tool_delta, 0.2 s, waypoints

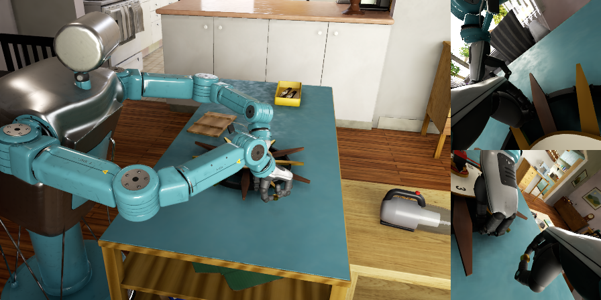R 146 616 872, 1 100 0, 88 0 47, 4, tips 18 33 106, 18 59 108, 6 44 66. L 104 637 980, 0 100 0, -12 0 99, 1, tips 16 -38 124, 20 -55 125, 6 -54 125. Base. Camera 655, 1 47 88, 100 -1 0

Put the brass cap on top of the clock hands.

R491472461500500499496t500503498i501494498m500500498 L501500496500500500499t504472486i500520490m499512493 B500500500
